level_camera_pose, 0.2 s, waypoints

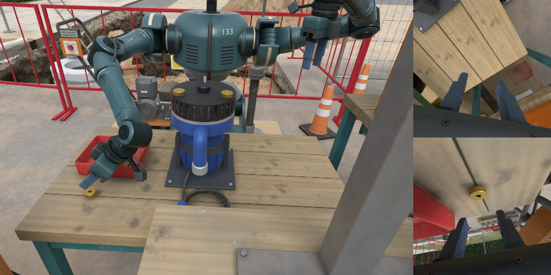R -300 473 537, -69 72 8, -11 1 -99, 44. L 301 208 736, -1 100 0, 77 1 63, 44. Base. Camera 1260, 1 53 85, 100 -3 0
R425618384431572508489501401044 L575552434499600500577501563044 B500500500

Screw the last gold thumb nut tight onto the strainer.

R423619385464593501511505401044 L575552434499600500578501563044 B499500500
